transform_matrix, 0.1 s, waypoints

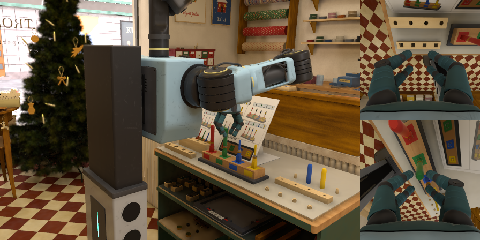R 391 23 158, 0 0 -100, 93 -38 0, 24, tips 18 -20 131, 19 20 131, -19 20 131, -19 -20 131. L 371 282 195, 0 -1 -100, 0 -100 1, 30, tips 18 23 131, 19 -23 131, -19 -23 131, -19 23 131. Base. Camera -482 -801 481, 59 77 -23, 79 -61 1
right matrix: 0.379 0.926 0.001 0.391 0.926 -0.379 -0.001 0.023 -0.001 0.001 -1.000 0.158; gripper: 0.024; thumb: 0.018 -0.020 0.131; index: 0.019 0.020 0.131; middle: -0.019 0.020 0.131; ring: -0.019 -0.020 0.131
left matrix: 1.000 0.003 0.000 0.371 0.003 -1.000 -0.007 0.282 0.000 0.007 -1.000 0.195; gripper: 0.030; thumb: 0.018 0.023 0.131; index: 0.019 -0.023 0.131; middle: -0.019 -0.023 0.131; ring: -0.019 0.023 0.131
base: 0.000 0.000 0.000

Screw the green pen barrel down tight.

right matrix: -0.456 0.890 0.000 0.407 0.890 0.456 -0.001 0.024 -0.001 0.000 -1.000 0.159; gripper: 0.023; index: 0.019 0.019 0.131; middle: -0.019 0.019 0.131
left matrix: 1.000 0.000 -0.001 0.371 0.000 -1.000 0.001 0.281 -0.001 -0.001 -1.000 0.195; gripper: 0.031; thumb: 0.018 0.025 0.131; middle: -0.019 -0.022 0.131
base: 0.000 0.000 -0.001
